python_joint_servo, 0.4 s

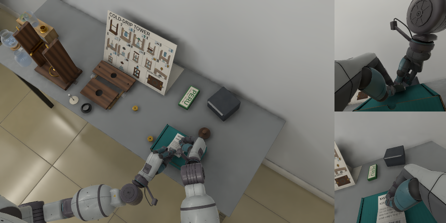R joints 31 35 -28 110 28 -53 83, 686 -117 86, 19 72 -67, 88 -43 -21, 0, tips 21 48 153, 26 63 155, 9 54 86. L joints 22 16 -51 108 -75 -45 100, 607 -96 105, 80 -28 -54, -59 -15 -79, 0, tips 22 -48 153, 25 -64 155, 9 -56 79. Torso joints 506. Base. Camera 290 -377 1461, 33 26 -91, 46 -88 -9
right.servo_j([0.540, 0.606, -0.490, 1.919, 0.483, -0.933, 1.456])
right.gripper.move(0.000)
right.move_thumb(0.021, 0.048, 0.153)
right.move_index(0.026, 0.063, 0.155)
right.move_middle(0.009, 0.054, 0.086)
left.servo_j([0.388, 0.285, -0.888, 1.882, -1.305, -0.791, 1.744])
left.gripper.move(0.000)
left.move_thumb(0.022, -0.048, 0.153)
left.move_index(0.025, -0.064, 0.155)
left.move_middle(0.009, -0.056, 0.079)
torso.move(0.506)
base.move(0.000, 0.000, 0.000)

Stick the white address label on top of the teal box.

right.servo_j([0.539, 0.601, -0.494, 1.906, 0.481, -0.927, 1.451])
right.move_thumb(0.022, 0.060, 0.150)
right.move_index(0.027, 0.056, 0.152)
right.move_middle(0.009, 0.054, 0.080)
left.servo_j([0.397, 0.283, -0.881, 1.889, -1.283, -0.787, 1.724])
left.move_thumb(0.022, -0.045, 0.153)
left.move_index(0.025, -0.065, 0.155)
left.move_middle(0.009, -0.055, 0.079)
